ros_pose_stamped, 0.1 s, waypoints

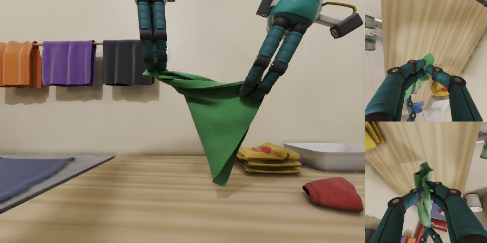R 457 -83 1012, 32 37 -87, -95 16 -27, 0, tips 0 -8 146, 12 4 147, -12 5 147. L 470 87 1065, 27 -2 -96, 94 23 26, 0, tips 0 8 145, 12 -8 146, -12 -7 145. Base. Head 6 0. Camera 182 9 956, 100 10 0, 10 -100 0
right_pose: {position: {x: 0.4565, y: -0.0825, z: 1.0116}, orientation: {x: -0.647, y: 0.720, z: 0.033, w: 0.248}}
right_gripper: {position: 0.0000}
right_thumb: {thumb_x: 0.0000, thumb_y: -0.0082, thumb_z: 0.1462}
right_index: {index_x: 0.0115, index_y: 0.0042, index_z: 0.1472}
right_middle: {middle_x: -0.0115, middle_y: 0.0045, middle_z: 0.1474}
left_pose: {position: {x: 0.4696, y: 0.0873, z: 1.0652}, orientation: {x: 0.613, y: 0.777, z: 0.079, w: 0.114}}
left_gripper: {position: 0.0000}
left_thumb: {thumb_x: 0.0000, thumb_y: 0.0083, thumb_z: 0.1447}
left_index: {index_x: 0.0115, index_y: -0.0080, index_z: 0.1461}
left_middle: {middle_x: -0.0115, middle_y: -0.0065, middle_z: 0.1454}
base: {forward: 0.0000, left: 0.0000, turn_left: 0.000}
head: {pan: 0.098, tilt: 0.000}

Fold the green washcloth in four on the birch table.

right_pose: {position: {x: 0.4561, y: -0.0842, z: 1.0180}, orientation: {x: -0.656, y: 0.718, z: 0.022, w: 0.232}}
right_thumb: {thumb_x: 0.0000, thumb_y: 0.0097, thumb_z: 0.1371}
right_index: {index_x: 0.0115, index_y: -0.0099, index_z: 0.1400}
right_middle: {middle_x: -0.0115, middle_y: -0.0094, middle_z: 0.1405}
left_pose: {position: {x: 0.4672, y: 0.0902, z: 1.0637}, orientation: {x: 0.635, y: 0.760, z: 0.070, w: 0.118}}
left_thumb: {thumb_x: 0.0000, thumb_y: -0.0043, thumb_z: 0.1385}
left_index: {index_x: 0.0115, index_y: 0.0030, index_z: 0.1411}
left_middle: {middle_x: -0.0115, middle_y: 0.0023, middle_z: 0.1414}
base: {forward: 0.0002, left: 0.0000, turn_left: 0.000}
head: {pan: 0.098, tilt: 0.006}
